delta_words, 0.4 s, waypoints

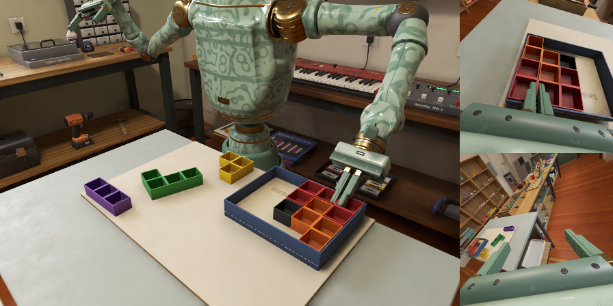R -525 139 1243, -20 42 -89, -92 23 32, 110. L 220 424 555, -54 63 -56, -72 0 70, 5. Camera 1275, -1 48 88, 100 3 0

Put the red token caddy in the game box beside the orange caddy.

R right 0 L down 1 tipaway 0 close 4
